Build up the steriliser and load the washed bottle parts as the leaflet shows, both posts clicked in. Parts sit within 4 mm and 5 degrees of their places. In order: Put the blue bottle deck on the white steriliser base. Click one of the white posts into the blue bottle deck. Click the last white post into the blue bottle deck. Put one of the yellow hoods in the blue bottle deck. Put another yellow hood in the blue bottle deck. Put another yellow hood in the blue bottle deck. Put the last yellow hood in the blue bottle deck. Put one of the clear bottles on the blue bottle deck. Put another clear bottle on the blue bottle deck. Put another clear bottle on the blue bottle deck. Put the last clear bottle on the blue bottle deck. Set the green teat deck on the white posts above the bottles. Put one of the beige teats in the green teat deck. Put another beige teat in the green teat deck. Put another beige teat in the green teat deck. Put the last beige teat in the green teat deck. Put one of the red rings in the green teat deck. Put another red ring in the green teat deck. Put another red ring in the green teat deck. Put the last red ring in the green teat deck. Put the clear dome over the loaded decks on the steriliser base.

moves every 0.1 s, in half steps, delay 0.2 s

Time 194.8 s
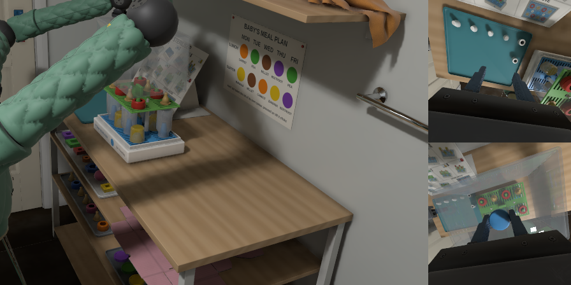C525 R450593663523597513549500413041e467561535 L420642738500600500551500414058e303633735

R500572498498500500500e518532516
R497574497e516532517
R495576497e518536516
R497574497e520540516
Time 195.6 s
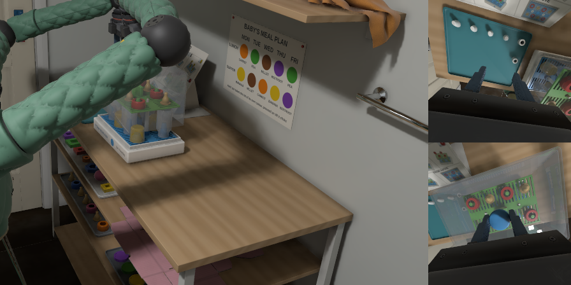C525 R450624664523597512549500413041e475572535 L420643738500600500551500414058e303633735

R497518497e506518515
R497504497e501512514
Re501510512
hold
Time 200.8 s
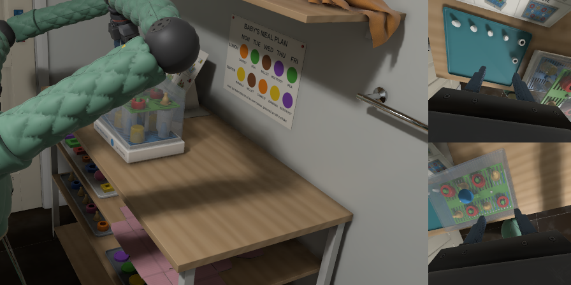C525 R446618635522597512548500413062e480568510 L420642738500600500551500414058e303633735

hold
hold
hold
hold
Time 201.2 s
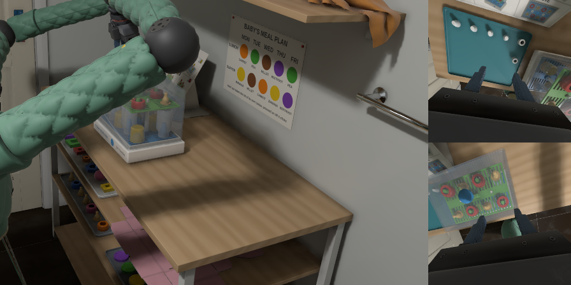C525 R446618635522597512548500413062e480568510 L420642738500600500551500414058e303633735

done
